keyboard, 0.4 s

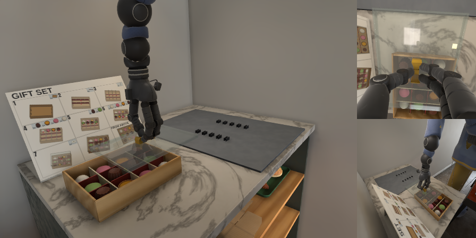R -124 254 661, -1 100 1, 72 2 -69, 10, tips 0 -17 175, 15 16 177, -15 16 177. Base. Camera 1225, -2 30 95, 100 6 0

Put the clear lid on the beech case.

> a45 s69 e1 x10
